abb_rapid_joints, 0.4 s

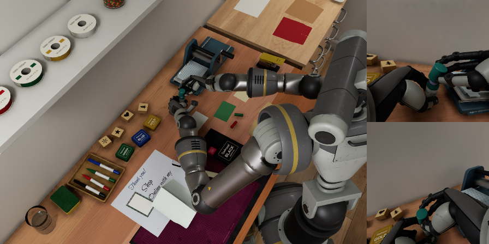R joints 80 -15 -86 54 31 -24 98, 618 362 98, -16 79 -59, 98 20 0, 15, tips 8 24 104, 27 51 105, 3 53 105, -8 33 50, -18 34 45. L joints 8 35 6 105 21 -30 83, 614 369 40, 65 -51 -56, -62 -78 -1, 18, tips 16 -24 104, 19 -55 105, 6 -55 104, -8 -34 49, -18 -34 44. Torso joints 184. Camera -279 543 1267, 54 -11 -84, -21 -98 -1
T_ROB_R: MoveAbsJ [80.1,-15.1,-85.8,54.4,30.6,-23.6,97.8], vmax, fine, tool0;
T_ROB_R: g_MoveTo 14.8;
T_ROB_R: Set_thumb [7.8,24.5,103.5];
T_ROB_R: Set_index [27.2,51.2,105.0];
T_ROB_R: Set_middle [3.3,52.6,104.9];
T_ROB_R: Set_ring [-8.1,33.5,50.2];
T_ROB_R: Set_little [-17.7,33.6,44.8];
T_ROB_L: MoveAbsJ [8.3,35.2,6.0,104.8,21.1,-29.8,83.4], vmax, fine, tool0;
T_ROB_L: g_MoveTo 18.2;
T_ROB_L: Set_thumb [15.6,-24.5,104.0];
T_ROB_L: Set_index [18.8,-55.3,104.9];
T_ROB_L: Set_middle [5.9,-55.3,104.1];
T_ROB_L: Set_ring [-8.1,-33.5,48.9];
T_ROB_L: Set_little [-17.9,-33.8,43.6];
Set_torso [183.8];

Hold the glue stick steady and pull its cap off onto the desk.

T_ROB_R: MoveAbsJ [81.4,-14.0,-84.7,57.6,31.2,-26.3,97.7], vmax, fine, tool0;
T_ROB_R: g_MoveTo 0.0;
T_ROB_R: Set_thumb [20.0,49.5,93.8];
T_ROB_R: Set_index [16.8,32.3,96.5];
T_ROB_R: Set_middle [4.4,40.4,99.1];
T_ROB_R: Set_ring [-8.1,34.0,48.4];
T_ROB_R: Set_little [-17.8,34.5,42.7];
T_ROB_L: MoveAbsJ [8.2,35.5,6.1,105.3,21.5,-30.5,83.5], vmax, fine, tool0;
T_ROB_L: g_MoveTo 3.7;
T_ROB_L: Set_thumb [15.6,-58.5,87.0];
T_ROB_L: Set_index [17.0,-37.4,98.7];
T_ROB_L: Set_middle [4.6,-39.0,96.9];
T_ROB_L: Set_ring [-8.1,-34.5,47.6];
T_ROB_L: Set_little [-17.9,-34.9,42.4];
